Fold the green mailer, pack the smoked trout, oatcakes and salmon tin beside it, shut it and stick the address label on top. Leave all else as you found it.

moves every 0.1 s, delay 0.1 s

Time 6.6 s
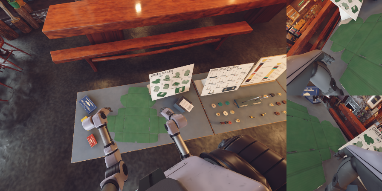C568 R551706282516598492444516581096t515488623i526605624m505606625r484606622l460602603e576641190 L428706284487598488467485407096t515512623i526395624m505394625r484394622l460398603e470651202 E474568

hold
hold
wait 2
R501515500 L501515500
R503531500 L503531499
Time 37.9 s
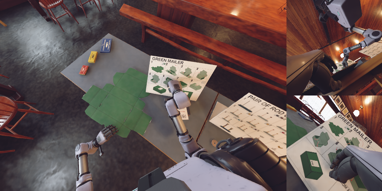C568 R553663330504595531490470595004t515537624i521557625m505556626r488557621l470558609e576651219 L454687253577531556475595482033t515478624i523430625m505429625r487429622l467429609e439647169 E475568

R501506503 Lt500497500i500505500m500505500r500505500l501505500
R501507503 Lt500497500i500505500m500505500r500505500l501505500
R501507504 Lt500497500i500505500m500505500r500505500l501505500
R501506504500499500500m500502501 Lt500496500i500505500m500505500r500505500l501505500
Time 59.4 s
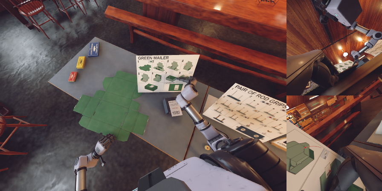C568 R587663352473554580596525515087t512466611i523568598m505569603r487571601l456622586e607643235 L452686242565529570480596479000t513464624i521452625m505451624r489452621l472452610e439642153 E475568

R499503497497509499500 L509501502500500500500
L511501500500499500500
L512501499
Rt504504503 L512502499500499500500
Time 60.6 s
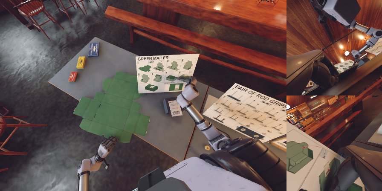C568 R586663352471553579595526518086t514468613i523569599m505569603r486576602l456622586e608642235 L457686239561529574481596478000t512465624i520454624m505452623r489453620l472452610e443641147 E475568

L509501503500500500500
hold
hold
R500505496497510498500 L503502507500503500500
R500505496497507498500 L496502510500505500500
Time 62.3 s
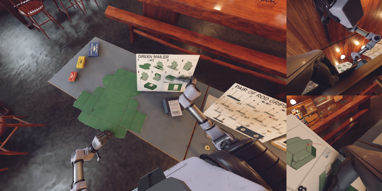C568 R586664352464556575593525526083t517470615i523567597m505569603r487564597l456622586e612640236 L447686247571529564478596482000t513464624i520452624m505451624r489452620l472452610e435644163 E475568

R501501499500503500500 L508501494500497501500
R501501498500504499500 L510501492499497500500
R500501498500505499500 L510501493499497500500
R499501498499505500500 L511501494499497500500
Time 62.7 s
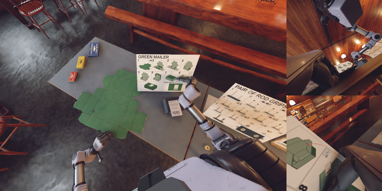C568 R586663352465555576594525525080t516472616i523567597m505569603r487566599l456622586e611640235 L449686246569529566479596481000t512464624i520452625m505451624r489452621l472452609e437644159 E475568

R499502497499506500500 L512501494500497500500
R499502496499507499500 L514501494500497500500
R498502495499508499500t502496498 L515501494499498500500
R498502495498509499500 L516502495499498501500
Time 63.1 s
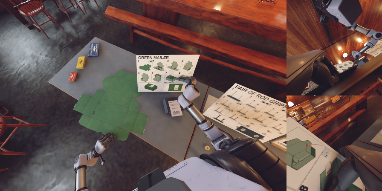C568 R586663352467554577594525523081t514471616i523567597m505569603r487569600l456622586e610641235 L452686243566529570480596480000t512465624i520453624m505452623r489453620l472452609e439643154 E475568

R498503495498510499500 L517502496500497500500
R498503494498511499500 L518502497500497500500
R498503493498513499500t503498498 L519501498500497500500
Rt503498498
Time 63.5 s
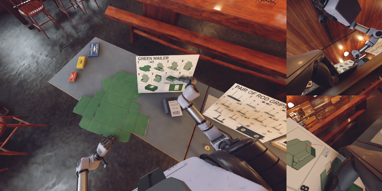C568 R586663351467554578594525522083t514470614i523567597m505569603r487572601l456622586e610641234 L455686240562529573480596479000t511466624i520454624m505452623r489453620l472452609e442641149 E475568

Lt510459479i499518490m500508497
Rt501499499
L511502505
Rt501505504
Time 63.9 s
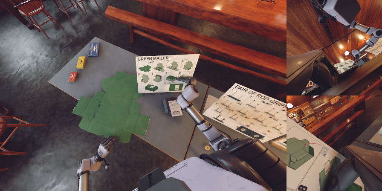C568 R585663351469554578595525520087t516466611i523567597m505569603r486574601l456622586e608642234 L457686239561529574480596478000t511466624i520455624m505453623r489453620l472452609e443641147 E475568

Rt499509507
Rt498511507
Rt498512507
hold
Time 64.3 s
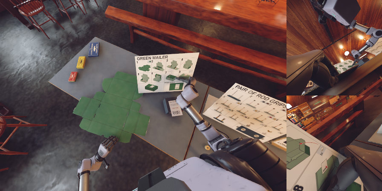C568 R585663351469554579595525520086t519466612i523567597m505569603r486575601l456622586e608643234 L457686239561529574481596478000t511466624i520454624m505453623r489453620l472452610e443641148 E475568

hold
Rt497501500
hold
Rt497501500
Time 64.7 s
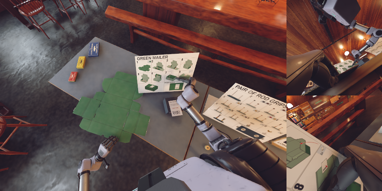C568 R585663351468553578594526521085t520469614i523568598m505569603r486576601l456622586e609642234 L457686239561529574481596478000t511466624i520454624m505453623r489453620l472452609e443641148 E475568

hold
Rt497506504
Rt498509506
hold
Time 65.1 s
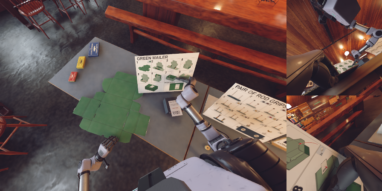C568 R585663351470554579595525519088t519465611i523567597m505569603r486574601l456622586e607643234 L457686239561529574481596478000t511466624i520454624m505453623r489453620l472452609e443641148 E475568

Rt498504503
Rt497506504
Rt497507504
Rt497509505
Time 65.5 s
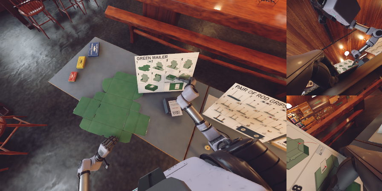C568 R585663351469553579594526520086t520467613i523567597m505569603r486575601l456622586e608642234 L457686239561529574481596478000t511466624i520454624m505453623r489453620l472452610e443641148 E475568

Rt497510506
Rt497510506
hold
hold
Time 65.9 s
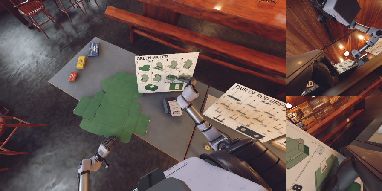C568 R585663351468553579594526520085t520468613i523568597m505569603r486575601l456622586e608642234 L457686239561529574481596478000t511466624i520454624m505453623r489453620l472452610e443641148 E475568

hold
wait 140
R501503498497508498500 L503501508500502500500
R501503498497507498500 L499501510500503500500
R501502500497506498500t496501501 L496501512500503500500
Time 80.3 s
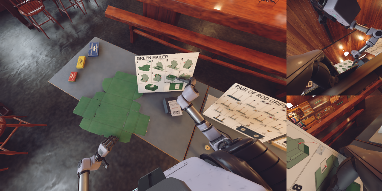C569 R585663351467553578594526521085t520468614i523567597m505569603r486574601l456622586e609642234 L456686240563529572480596479000t511466624i520454624m505452624r489453620l472452609e443641149 E475568

R500502501497504498500 L493501512500504500500
R501501501498503498500 L492501511500504500500
R501501502499502498500t497499499 L492501509499503500500
R501501502499501498500t497497498 L491501508499503501500
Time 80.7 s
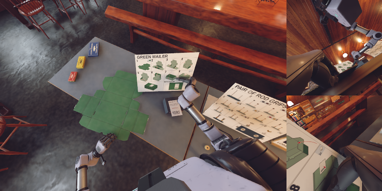C568 R585664351466554577594526523082t519470615i523567597m505569603r487568599l456622586e610641234 L453686243567528569480596480000t512465624i520453625m505452624r489453621l472452610e440643154 E475568

R501500502499500498500t497497497 L490500508500504501500
R500499503499499499500 L489500508500504501500t508461479i498521488m500510494r500504498
R502499502499498499500 L490501507499503501500
R508500501t500502502 L494501504
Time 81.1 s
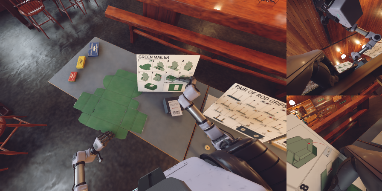C568 R586664352465555576594525525086t516467612i523567597m505569603r487564598l456622586e611640235 L449686246570528566479596481000t512464624i520452625m505451624r489452621l472452610e437644160 E475568

R513501499
R515500499t500504503
R515500500500500500500t500505503
R515500501
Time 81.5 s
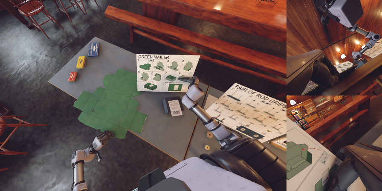C569 R591664352464556575593525526084t515469614i523567597m505569603r487564597l456622586e618636236 L448686247570529565478596481000t512464624i520452625m505451624r489452621l472452609e436644161 E475568

R515501501
R510501501t501501501 Lt507462480
Rt501500500
hold
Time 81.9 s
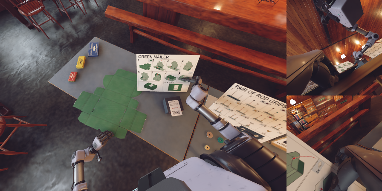C568 R595664352464556575593525527082t516471615i523567597m505569603r487564597l456622586e626629237 L448686247570529565478596481000t512464624i520452625m505451624r489452621l472452609e436644161 E475568

hold
R500498496t500502501 L499503499502500499500
R501495491t500503502 L500505499505500497500
R501493488t500502501 L500507499507500496500
R500493488t500497499 L500509499507500496500
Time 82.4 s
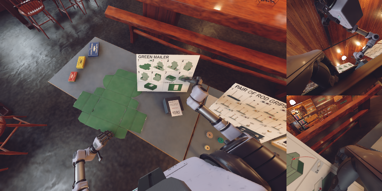C568 R595663350464556575593525526081t516472616i523567597m505569603r487564597l456622586e628627236 L448686247571526566480597484000t512464624i520452625m505451624r489452621l472452609e436645164 E475568

R500496493t500495497 L500510499507500497500
R499499497 L500509500507500497500
L500509500507500496500
L501507500505500497500
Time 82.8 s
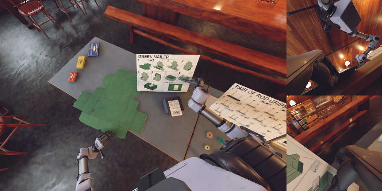C568 R596661346465556575593525526081t516472616i523567597m505569603r487564597l456622586e631624235 L448689247572511568487599497000t512464623i520452625m505451624r489452621l472452609e437647175 E475568

L501505500502500499500t507463481i498522488m500512493
hold
hold
hold
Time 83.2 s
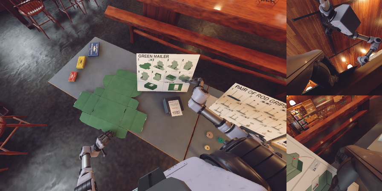C568 R595661346464556575593525526083t516469614i523567597m505569603r487564597l456622586e631624235 L448691247572505569490599503000t511464624i521452625m505451624r489451621l472452610e436647182 E475568

hold
hold
hold
hold
L501504500498500501500
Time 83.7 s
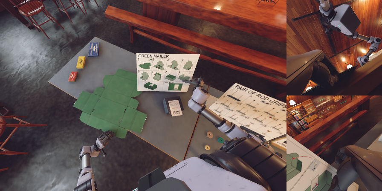C568 R595661346464556575593525526083t516469614i523567597m505569603r487564597l456622586e631624235 L448691247572505569490599503000t511464624i521452625m505451624r489451621l472452609e436647182 E475568

L501508501496500502500
L502510502495500503500
L503511502494500503500
L503512503
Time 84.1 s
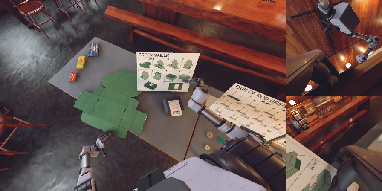C569 R595661346464556575593525526083t516469614i523567597m505569603r487564597l456622586e631624235 L448693247572509569488599500000t511464624i521451625m505448625r489449622l472452609e436647183 E475568

L504513504495500502500t507463481m500516491r501509496
L504510504t509460478i498521488m500514493r501507497
hold
hold
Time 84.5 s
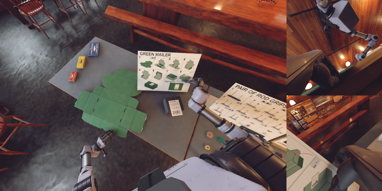C569 R595661346464556575593525526083t516469614i523567597m505569603r487564597l456622586e631624235 L448695248571511569487599498002t511465624i521451625m505446626r489446623l472452610e436647185 E475568

hold
L502499501495501502500
L501492499494501503500
L501487498492501504500
L501485498490500504500
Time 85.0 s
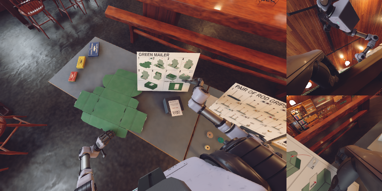C569 R595661346464556575593525526083t516469614i523567597m505569603r487564597l456622586e631624235 L448693247571514569485599496000t511464624i521451625m505446626r489447622l472452610e436647179 E475568

L501484499490500505500t508462479i498523488
L502486500491500505500
L502491501494500503500m500511495r500505498
hold
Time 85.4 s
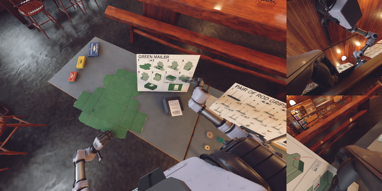C569 R595661346464556575593525526083t516469614i523567597m505569603r487564597l456622586e631624235 L448687246571527565479596483000t512463623i521451625m505450625r489450622l472452610e436644163 E475568

hold
hold
hold
Lt506471487i499518491m500508496r500503499
Lt502489497i499506498m500503499r500501500
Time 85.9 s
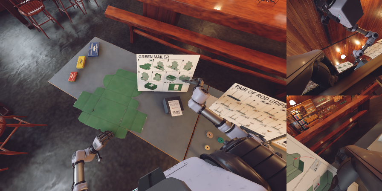C569 R595661346464556575593525526083t516469614i523567597m505569603r487564597l456622586e631624235 L448686246571528565479596481000t512463623i521451625m505450626r489450622l472452609e436644161 E475568

Lt500501500i500499500m500499500r500499500
Ll500499500
Li500499500m500499500r500499500l500498500
Lt500499499i500496501m500498500r500498500
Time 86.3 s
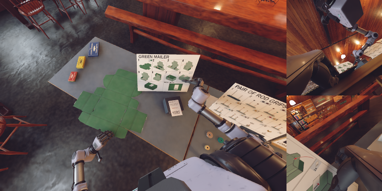C569 R595661346464556575593525526083t516469614i523567597m505569603r487564597l456622586e631624235 L448686246570529565478596481002t512467624i521451625m505449626r489450622l472451609e436644161 E475568

L500500500t500500499i501493500m500497500r500496500l499496500
Lt501504499i501489499m500492500r499492500l498492500
Lt503508500i501486498m500488500r499489500l497487501
Lt504512501i502484500m500487500r499487500l497486500
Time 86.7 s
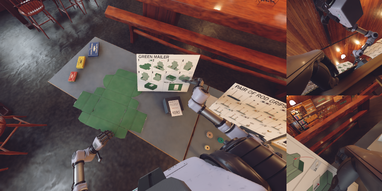C568 R595661346464556575593525526083t516469614i523567597m505569603r487564597l456622586e631624235 L448686247570529565478596481010t512469623i521445624m505444626r488444622l470445609e436644161 E475568

Lt502511501i501486501m500487500l497486500
Lt501507501r499490500
Lt500502500l499493500
Lt500499500
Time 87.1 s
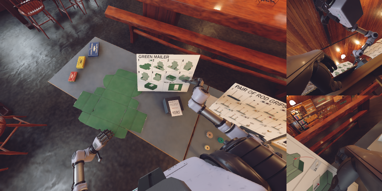C568 R595661346464556575593525526083t516469614i523567597m505569603r487564597l456622586e631624235 L448686246570529565478596481037t515481624i523429625m505429626r487431622l467430610e436644161 E475568

Lt500497500
Lt500498500
L499500499
L493500494
L487500488
L484499485
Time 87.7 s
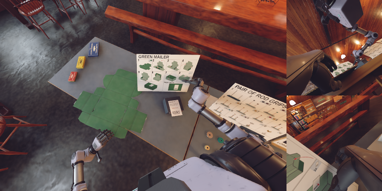C568 R595661346464556575593525526083t516469614i523567597m505569603r487564597l456622586e631624235 L447686245570529565478596481035t515478624i523429625m505428626r487428622l467427610e435643161 E475568

R500500500 L485499487
L491500492
hold
hold
